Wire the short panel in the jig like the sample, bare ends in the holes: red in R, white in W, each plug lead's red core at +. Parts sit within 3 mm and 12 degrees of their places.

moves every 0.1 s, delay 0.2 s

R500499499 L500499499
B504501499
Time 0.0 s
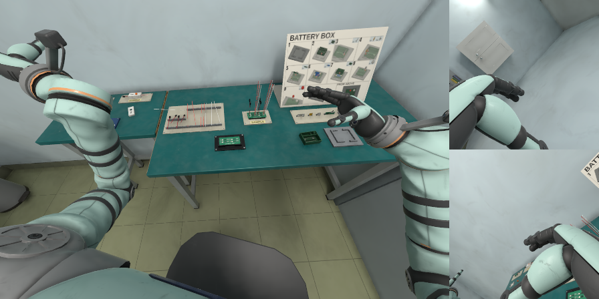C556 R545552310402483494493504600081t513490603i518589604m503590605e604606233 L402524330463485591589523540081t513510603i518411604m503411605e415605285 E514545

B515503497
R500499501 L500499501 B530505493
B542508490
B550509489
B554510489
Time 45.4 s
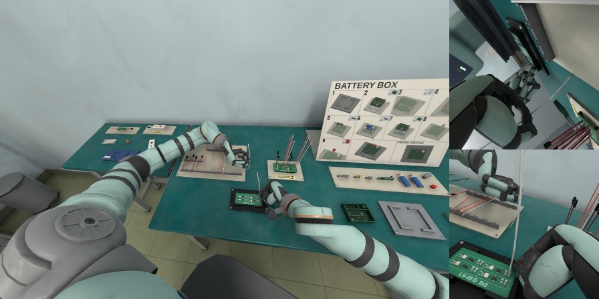C548 R521627310448584517521493598000t518537568i515540604m505537563e598602235 L515614339597523494507495600000t515466591i516456592m506462554e421591318 E529539

Ri499503501 L497498499
L497498500
L497498500
L498498499
L498498499
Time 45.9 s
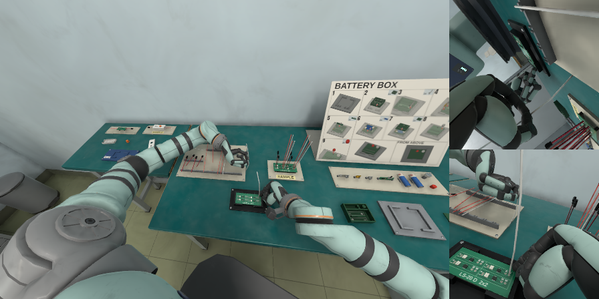C548 R521627310448584517521493598000t518537568i515540604m505537563e598602235 L513613340597523494507495600000t515466591i516456592m506462554e420591317 E529539

L497498499
L496498499
Ri499504501 L497498499
L497499500
L497499500
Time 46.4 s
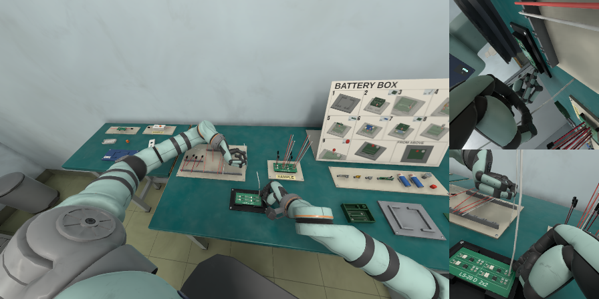C548 R521627310448584517521493598000t518537568i515540604m505537563e598602235 L512613340597522494507495600000t515466591i516456592m506462554e419590317 E529539

L497499499
Ri499505501 L498498499
L499498499
hold
Ri499506502
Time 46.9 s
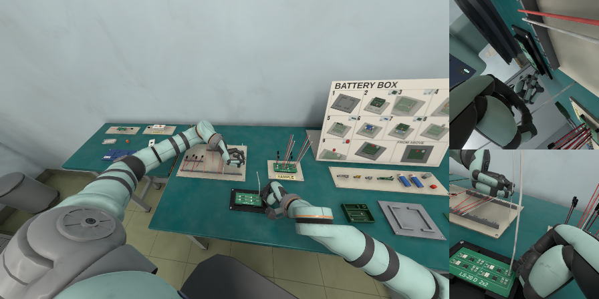C548 R521627310448584517521493598000t518537568i515539604m505537563e598602235 L510613340597522494507495600000t515466591i516456592m506462554e418590317 E529539

hold
hold
hold
Ri499505501 L502498499
L503496499
Ri499504501 L502492499
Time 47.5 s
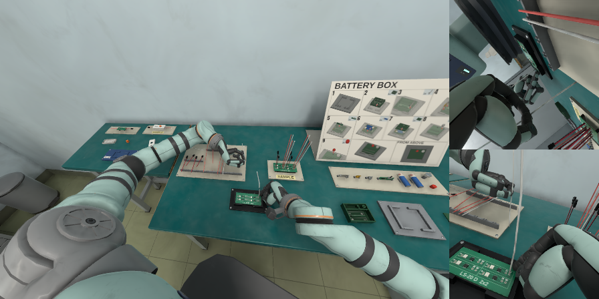C548 R521627310448584517521493598000t518537568i514541605m505537563e598602235 L510613340597523494507495600000t515466591i516456592m506462554e418590317 E529539

Ri499505501 L500488498
L496486493500499500500
L492485487500498500500
L489485479500497501500
Ri499506502 L487487471500496501500
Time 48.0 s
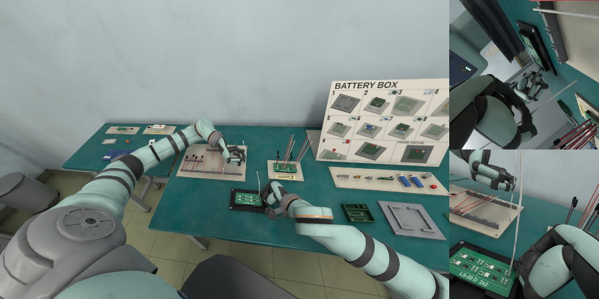C548 R521627310448584517521493598000t518537568i514540605m505537563e598602235 L510609339597523495506495600000t515466591i516456592m506462554e416589317 E529539

L490491466499495501500
L495495464499496501500
Ri499504501 L502498464499496501500
L509500465499496501500e492510485
L515502468499497501500
